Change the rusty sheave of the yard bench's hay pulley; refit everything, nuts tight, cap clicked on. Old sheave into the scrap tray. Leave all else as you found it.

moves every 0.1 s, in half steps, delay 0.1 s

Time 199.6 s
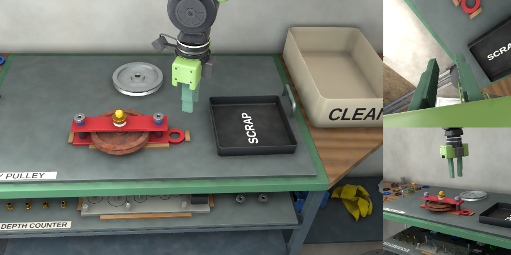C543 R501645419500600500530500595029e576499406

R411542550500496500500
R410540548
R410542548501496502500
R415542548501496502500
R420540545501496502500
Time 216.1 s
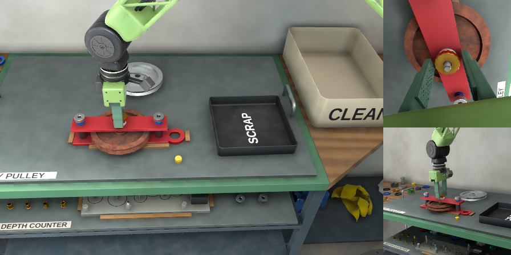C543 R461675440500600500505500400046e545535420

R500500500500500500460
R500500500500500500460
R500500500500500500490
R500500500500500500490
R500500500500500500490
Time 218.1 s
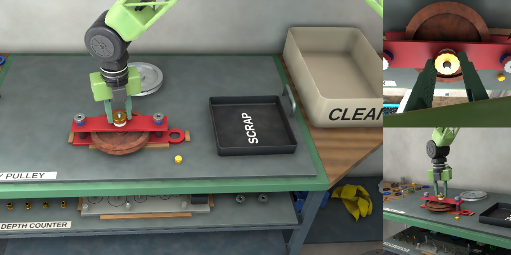C543 R461675440500600500588500548037e545535420

R500500500500416500500
R500500500500416500500
R500500500500418500500
R500500500500418500500
R500500500500418500500
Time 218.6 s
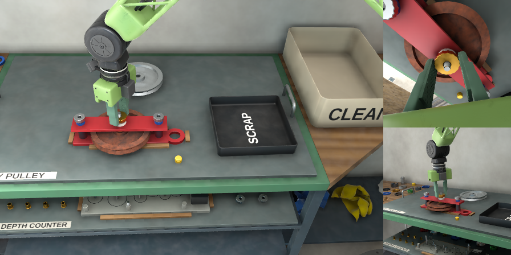C543 R461675440500600500528500596037e545535420

R500500500500418500500
R500500500500418500500
R500500500500418500500
R500500500500418500500
R500500500500416500500
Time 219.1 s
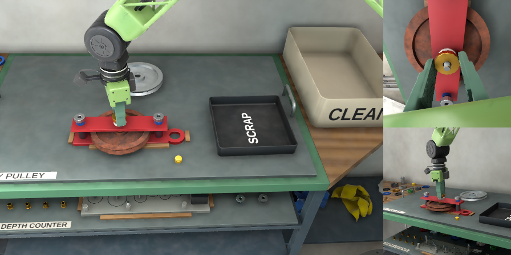C543 R461675440500600500454500589037e545535420

R500500500500416500500
R500500500500416500500
R500500500500416500500
R500500500500418500500
R500500500500418500500
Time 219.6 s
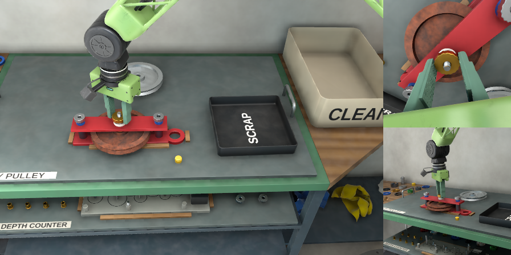C543 R461675440500600500405500530037e545535420

R500500500500416500500
R500500500500416500500
R500500500500416500500
R500500500500416500500
R500500500500416500500
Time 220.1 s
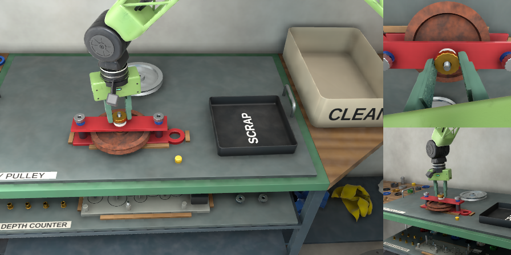C543 R461675440500600500411500454037e545535420

R500500500500418500500
R500500500500420500500
R500500500500444500500
hold
R500500500500496500500
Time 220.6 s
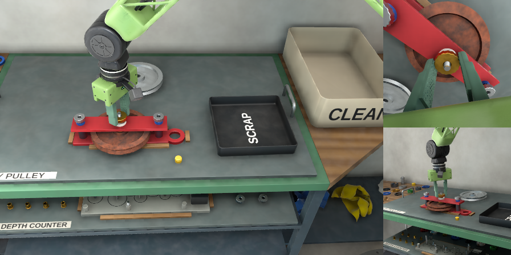C543 R461675440500600500449500414037e545535420

hold
R500500500500500500510
hold
hold
hold
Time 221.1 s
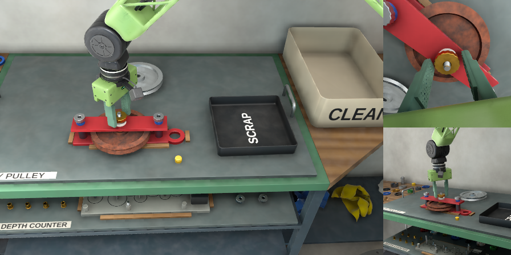C543 R461675440500600500449500414047e545535420

R500500500500502500500
R500500500500528500500
R500500500500562500500
R500500500500580500500
R500500500500582500500
R500500500500582500500
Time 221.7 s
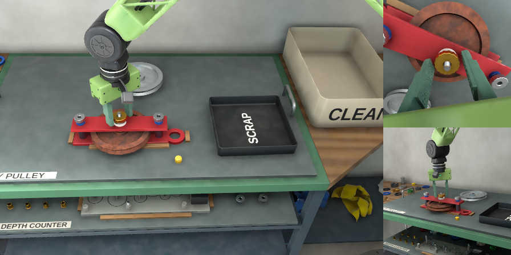C543 R461675440500600500416500445047e545535420

R500500500500584500500
R500500500500584500500
R500500500500582500500
R500500500500582500500
R500500500500584500500
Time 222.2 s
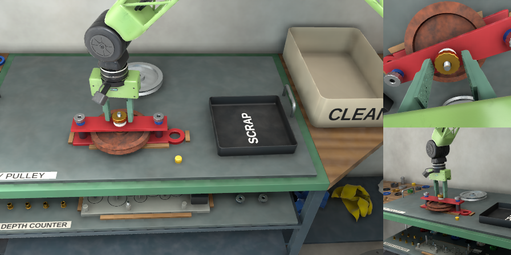C543 R461675440500600500402500519047e545535420

R500500500500584500500
R500500500500584500500
R500500500500584500500
R500500500500582500500
R500500500500582500500
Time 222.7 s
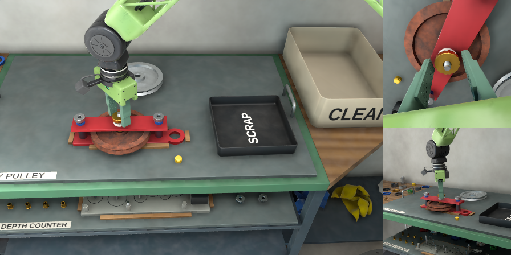C543 R461675440500600500445500583047e545535420

R500500500500582500500
R500500500500582500500
R500500500500582500500
R500500500500582500500
R500500500500582500500
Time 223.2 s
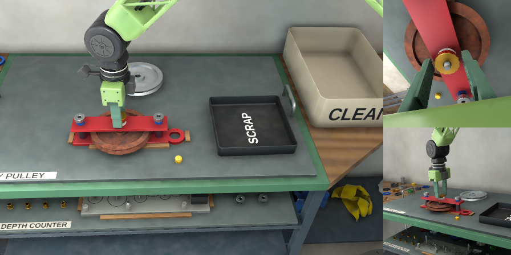C543 R461675440500600500518500598047e545535420

R500500500500582500500
R500500500500582500500
R500500500500584500500
R500500500500584500500
R500500500500582500500
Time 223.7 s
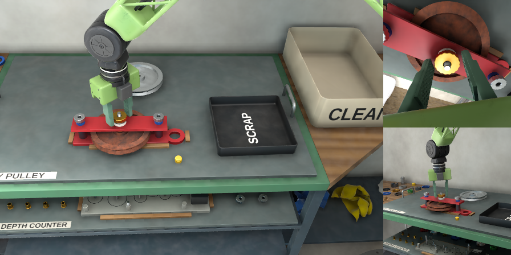C543 R461675440500600500582500557047e545535420

R500500500500582500500
R500500500500584500500
R500500500500584500500
R500500500500584500500
R500500500500584500500
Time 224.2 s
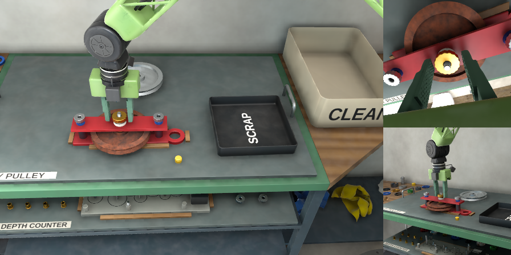C543 R461675440500600500598500483047e545535420

R500500500500582500500
R500500500500582500500
R500500500500584500500
R500500500500584500500
R500500500500582500500
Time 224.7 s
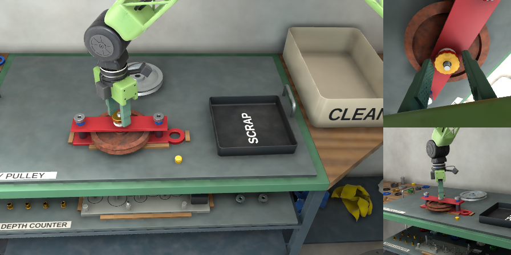C543 R461675440500600500557500418047e545535420

R500500500500580500500
R500500500500570500500
R500500500500540500500
hold
hold
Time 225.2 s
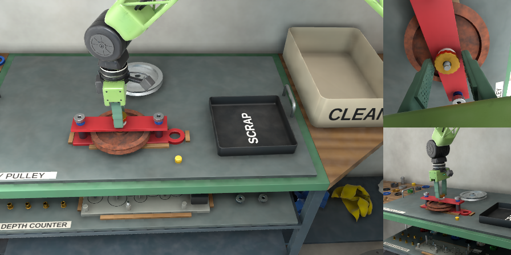C543 R461675440500600499505499400047e545535420

R500500500500500500460
R500500500500500500460
R500500500500500500460
R500500500500500500490
R500500500500500500490
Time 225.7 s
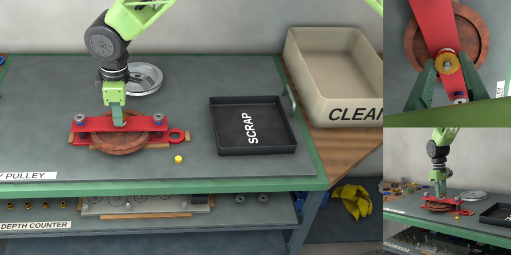C543 R461675440500600499505499400038e545535420

R500500500500500500490
R500500500500490500500
R500500500500460500500
R500500500501432502500
R500500500501420502500
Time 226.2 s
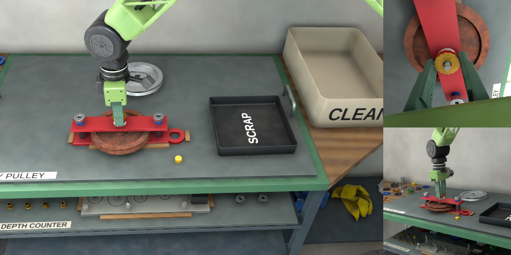C543 R461675440500600499525499403037e545535420

R500500500500418500500
R500500500502418499500
R500500500501416502500
R500500500500416500500
R501500502500416500500
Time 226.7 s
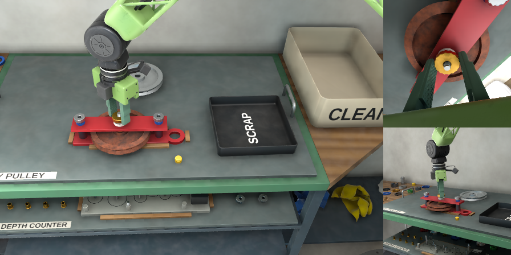C543 R461675440500600499586500448037e545535420

R500500500501416502500
R500500500501418502500
R500500500500418500500
R500500500500416500500
R500500500501416502500
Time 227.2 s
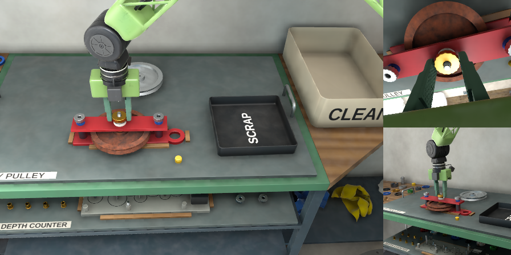C543 R461675440500600500597500523037e545535420

R500500500500416500500
R500500500500416500500
R500500500498416501500
R500500500500418500500
R500500500500418500500
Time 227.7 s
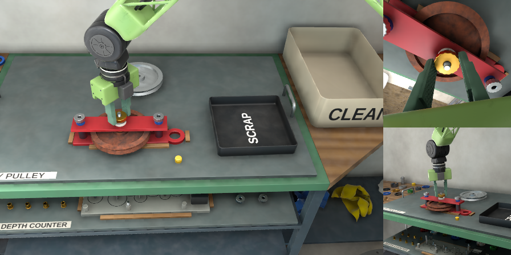C543 R461675440500600500552500585037e545534419

R500500500498418501500
R500500500500418500500
R500500500500418500500
R500500500498418501500
R500500500500418500500
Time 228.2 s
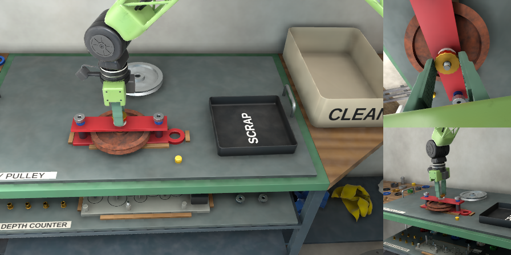C543 R461675440500600500478500598037e545534420

R500500500500416500500
R500500500500416500500
R500500500500416500500
R500500500500416500500
R500500500500418500500
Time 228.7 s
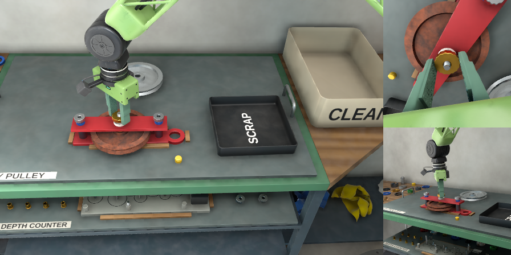C543 R461675440500600500416500554037e545534420

R500500500500418500500
R500500500500416500500
R500500500500416500500
R500500500500416500500
R500500500500416500500
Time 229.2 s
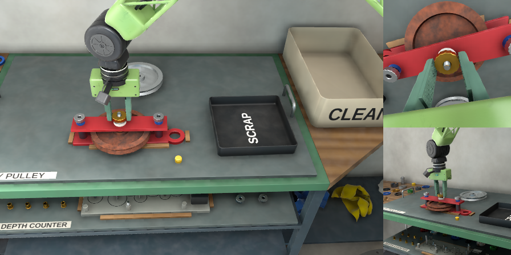C543 R461675440500600500402500479037e545534420

R500500500500416500500
R500500500500418500500
R500500500500418500500
R500500500500438500500
R500500500500472500500
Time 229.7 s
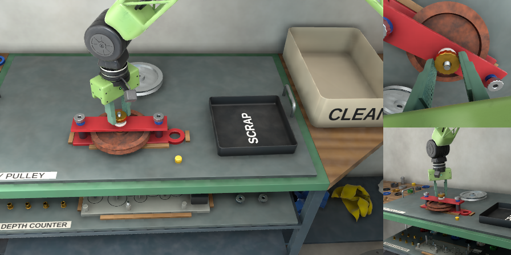C543 R461675440500600500444500417037e545534420

hold
hold
R500500500500500500510
R500500500500500500509
hold
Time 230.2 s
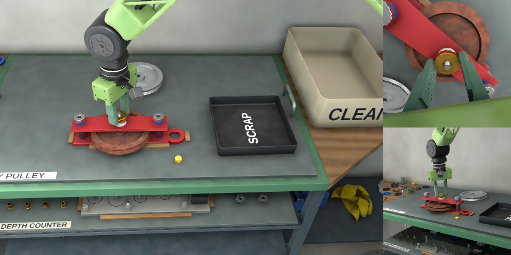C543 R461675440500600500449500414046e545534420

hold
R500500500500508500500
R500500500500538500500
R500500500500568500500
R500500500500580500500
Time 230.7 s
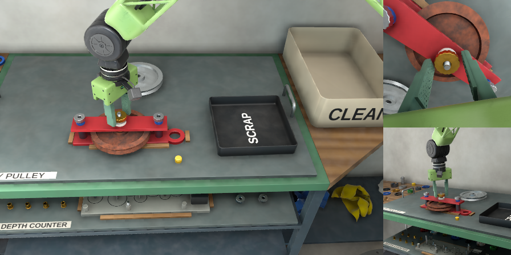C543 R461675440500600500434500425046e545534420

R500500500500582500500
R500500500500584500500
R500500500500584500500
R500500500500584500500
R500500500500584500500
